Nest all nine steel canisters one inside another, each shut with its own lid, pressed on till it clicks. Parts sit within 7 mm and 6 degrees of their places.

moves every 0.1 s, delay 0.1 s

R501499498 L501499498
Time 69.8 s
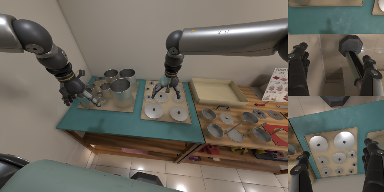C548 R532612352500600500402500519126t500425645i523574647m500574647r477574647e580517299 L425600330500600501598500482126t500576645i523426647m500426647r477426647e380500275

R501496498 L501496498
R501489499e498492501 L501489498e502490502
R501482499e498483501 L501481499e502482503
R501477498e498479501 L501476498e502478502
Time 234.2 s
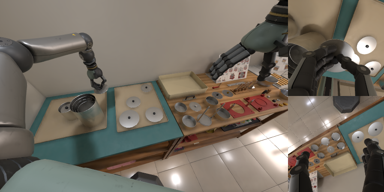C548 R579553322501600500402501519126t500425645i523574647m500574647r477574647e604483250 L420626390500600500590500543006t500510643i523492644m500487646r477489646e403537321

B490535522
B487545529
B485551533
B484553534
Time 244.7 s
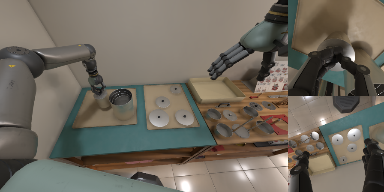C548 R577553321500600500402500519126t500425645i523574647m500574647r477574647e601483248 L415637388495600496589507545006t500510643i523506640m500486647r477493647e404543322

L507447497498500502500e518469501
L507448497e517470499
L506451496e517470498
L505458496e517473497
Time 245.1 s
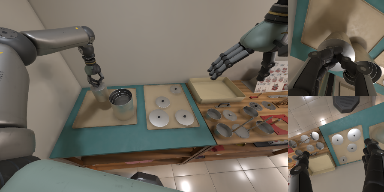C548 R577553321500600500402500519126t500425645i523574647m500574647r477574647e601483248 L417616388493600495589509545006t500510643i523506640m500486647r477493647e407530321

L506464496e517477498
L508473496e515484499
L512480495500501500500t500481490e512489500
L519488493e511491500
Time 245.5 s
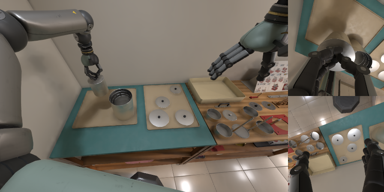C548 R577553321500600500402500519126t500425645i523574647m500574647r477574647e601483248 L419601387493600494589509545006t500510643i523506640m500486647r477493647e412519318

L525492490e511491500
L532495488499501500500e512494501
L539496486e513495502
L543498485e516492501
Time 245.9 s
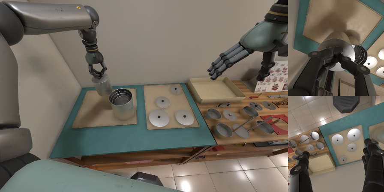C548 R577553321500600500402500519126t500425645i523574647m500574647r477574647e601483248 L430598384493600494590509544006t500510643i523506640m500486647r477493647e414515317

L544497485500501500500e518491501
L539496486e517494502
L533497488e516498504
L526498490499501499500e514500504
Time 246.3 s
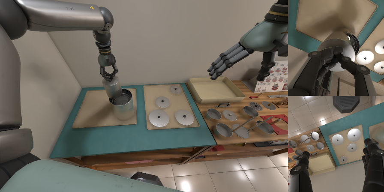C548 R577553321500600500402500519126t500425645i523574647m500574647r477574647e601483248 L448598379492600495590509543006t500510643i523506640m500486647r477493647e419511317

L519498493
L512498495
L506499496500500500500
L503498497
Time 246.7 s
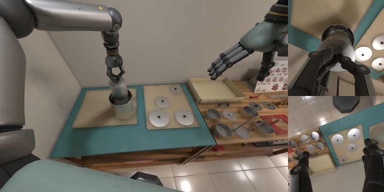C548 R577553321500600500402500519126t500425645i523574647m500574647r477574647e601483248 L457599376493600494590509542006t500510643i523506640m500486647r477493647e423511318

Lt500481490m500521489r500517491
hold
hold
hold
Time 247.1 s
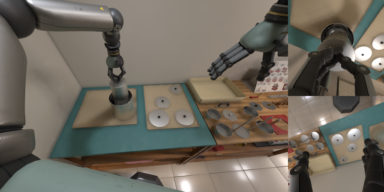C548 R577553321500600500402500519126t500425645i523574647m500574647r477574647e601483248 L458599376493600494590509542006t500510644i523506640m500487647r477493646e423511318

hold
hold
L499498498
hold
hold
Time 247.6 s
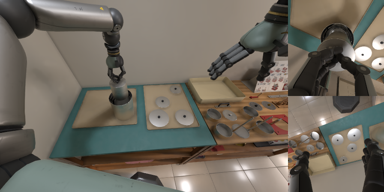C548 R577553321500600500402500519126t500425645i523574647m500574647r477574647e601483248 L458599376493600494590509542006t500510644i523506640m500487647r477493646e423511318

hold
L500504497
L500513496
L499520497
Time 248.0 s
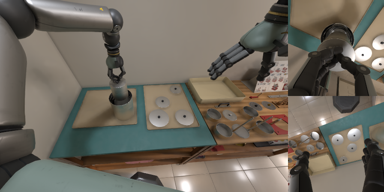C548 R577553321500600500402500519126t500425645i523574647m500574647r477574647e601483248 L457600376493600494590509542006t500510644i523506640m500487647r477493646e423512318

L499523498
L500523498
L500522498
L500519497
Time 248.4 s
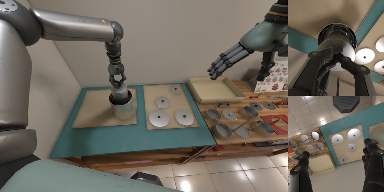C548 R577553321500600500402500519126t500425645i523574647m500574647r477574647e601483248 L457611376493600494591509542006t500510644i523506640m500487647r477493646e421517321

L500517498
L500520498
L500523498
L500529498t500481491m500521489
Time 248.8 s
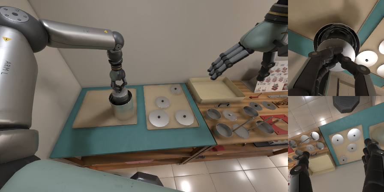C548 R577553321500600500402500519126t500425645i523574647m500574647r477574647e601483248 L457621376493600494591509541006t500510644i523506640m500487647r477493646e421522323

L500532499e502526509
L500533498
L500533498
L500528498e502524506
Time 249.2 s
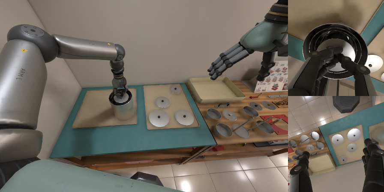C548 R577553321500600500402500519126t500425645i523574647m500574647r477574647e601483248 L457636375493600494591509541006t500511644i523506640m500487646r477494646e420532326

L500524498e501525505
L500516498
L500510498
L501505498
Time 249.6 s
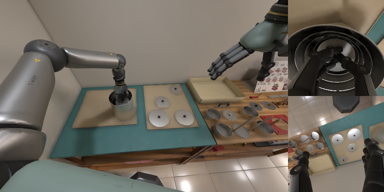C548 R577553321500600500402500519126t500425645i523574647m500574647r477574647e601483248 L457648375493600494591509541006t500511644i523506640m500487646r477494646e421541328

L501504498501500499500
L500504498503500497500
L499503498504500496500
hold
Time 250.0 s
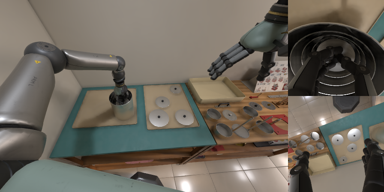C548 R577553321500600500402500519126t500425645i523574647m500574647r477574647e601483249 L457650376495600497591506541006t500510644i523506640m500487646r477494646e418543328

L499502499501500499500
hold
hold
L500503499t500486493m500516493r500512494
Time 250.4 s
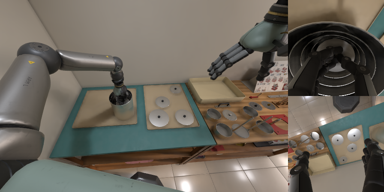C548 R577553321500600500402500519126t500425645i523574647m500574647r477574647e601483249 L457650376497600499591503542006t500511644i523506640m500487646r477494646e415543327

Lt500495498m500506498r500504498
Lt500501500m500501500r500499500
L499503499i500499500m500500499
Lt500501500i500498500m500500499
Lt500501500r500500499
Lt500504500i500496501m500498500r500498500
R499499499 Lt500509501i500488503m500494500r500491500
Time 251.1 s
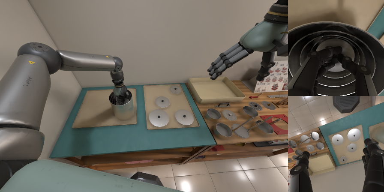C548 R577553321500600500402500519126t500425645i523574647m500574647r477574647e600483249 L457650376497600499591503542010t500512644i523504640m500484646r477491646e415543327

Lt500512502i500482505m500491501r500487501
Lt500513502i500483505m500491501r500487501
Lt500513502i500488503m500492501r500490500
Lt500512502i500493502r500493500
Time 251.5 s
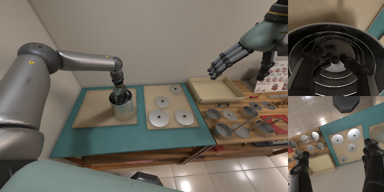C548 R577553321500600500402500519126t500425645i523574647m500574647r477574647e601483249 L457650376497600499591503542024t500518644i523487645m500477646r477480646e415543327

L500500498t500507502i500495501m500498500r500498500
L500488497t500502502m500504501r500503501
L500473497500500500500t500499501m500504500
L500459498500500499500t500497500m500505500r500504500
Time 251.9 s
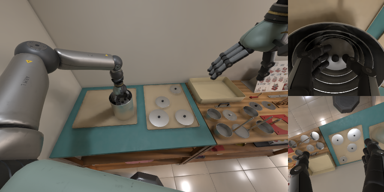C548 R577553321500600500402500519126t500425645i523574647m500574647r477574647e601483249 L457646375497600499591503542030t500524645i523481646m500476647r477477647e415541326

L498454497500499499500t500499500m500500499r500500499
L489463496501497499500m500499500r500499500
L478475495500494499500t500502500i500498500r500498500
L464488493500491499500i500497500
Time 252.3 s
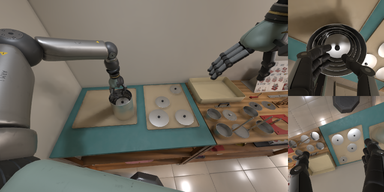C548 R577553321500600500402500519126t500425645i523574647m500574647r477574647e600483249 L454629375499600500589501545027t500522645i523481646m500478646r477479647e409533323

L453496490500488500500
L448499488500486500500e466501480
L448498488500485500500
L448498488500485500500
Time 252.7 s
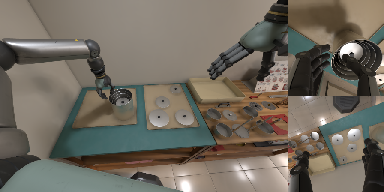C548 R577553321500600500402500519126t500425645i523574647m500574647r477574647e601483249 L434628371500600500579500561029t500524645i523478647m500477647r477478647e395532315

L448498488500486500500
L450498489500486501500
L449498489500486501500
L449498489500486500500
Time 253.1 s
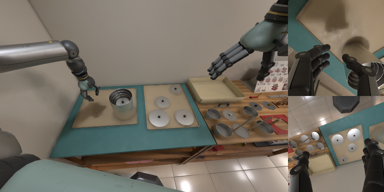C548 R577553321500600500402500519126t500425645i523574647m500574647r477574647e601483249 L411627366500600500564500577029t500524645i523478647m500477647r477478647e381535304

L452499488500487500500e483504480
L459498490500491501500e488502485
L472498493
L486499495
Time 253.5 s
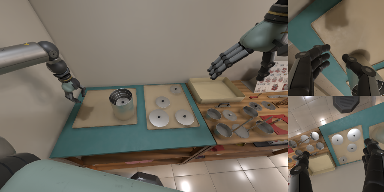C548 R577553321500600500402500519126t500425645i523574647m500574647r477574647e601483249 L392627362501600500551500586029t500524645i523478647m500477647r477478647e372538294

hold
L501498499
hold
hold
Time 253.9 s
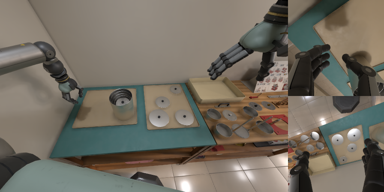C548 R577553321500600500402500519126t500425645i523574647m500574647r477574647e601483249 L389627361500600500551500586029t500524645i523478647m500477647r477478647e371539292

hold
B501497497
B505488486
B510475471
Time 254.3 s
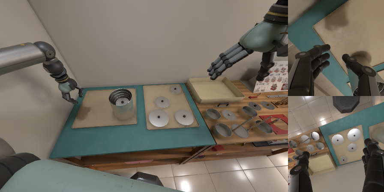C548 R578553321501600500402501519126t500425645i523574647m500574647r477574647e602483250 L389628362500600500551500586029t500524645i523478647m500477647r477478647e371539292

B515463457
B519454446
B521448439
B521444435
